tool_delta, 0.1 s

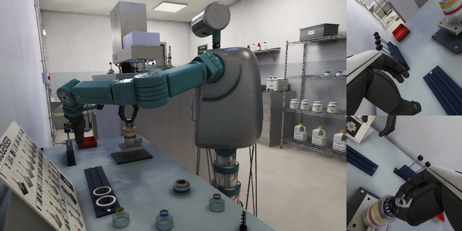R -216 205 1081, 0 100 0, -97 0 -26, 15, tips 15 34 123, 25 64 125, 7 63 125. L -359 241 836, 0 100 0, 45 0 -90, 52, tips 15 -13 125, 24 -80 126, 7 -80 126. Base. Camera 393, -1 18 98, 100 3 0

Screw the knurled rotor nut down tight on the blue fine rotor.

R499499499500500501485t504525490i496484495m498485494 L501500499500500500501t500500500i500500500m500500500
